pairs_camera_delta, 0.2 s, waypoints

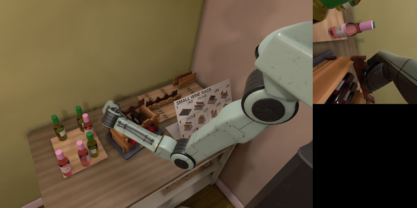R -199 58 1145, 41 18 89, -74 -51 44, 7, tips 20 43 148, 31 70 150, 9 68 150, -13 52 67. Base. Camera 1012, 6 -71 -70

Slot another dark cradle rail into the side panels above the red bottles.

position x=+0 y=+1 z=+1 rotation rx=+0.0 ry=+0.0 rz=-0.1 grip=-7 thumb thumb_x=-2 thumb_y=+15 thumb_z=-5 index index_x=-1 index_y=-4 index_z=-1 middle middle_x=-1 middle_y=-10 middle_z=-5 ring ring_x=+0 ring_y=+0 ring_z=+0
